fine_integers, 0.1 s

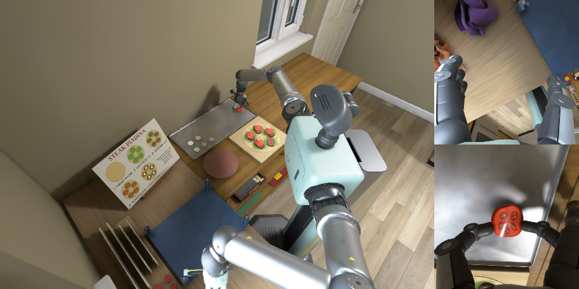R 254 -796 20, 3 2 -100, -68 -73 -3, 38, tips 0 -28 130, 23 92 137, 0 28 131, -23 94 136. L 450 367 296, 0 0 -100, 0 -100 0, 126, tips 0 76 145, 23 -74 147, 0 -74 147, -23 -74 147. Base. Camera 457 542 1216, -2 -64 -77, -100 3 1
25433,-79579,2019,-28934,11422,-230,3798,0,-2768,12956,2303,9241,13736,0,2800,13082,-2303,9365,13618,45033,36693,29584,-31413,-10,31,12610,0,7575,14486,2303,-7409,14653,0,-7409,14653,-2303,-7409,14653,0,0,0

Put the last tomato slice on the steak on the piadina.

25433,-79578,2586,-28908,11422,-239,2334,0,-2505,12867,2303,9298,13701,0,2449,12943,-2303,9203,13746,45037,36680,29577,-31418,-20,16,12610,0,7575,14485,2303,-7410,14652,0,-7410,14652,-2303,-7410,14652,-9,-3,1
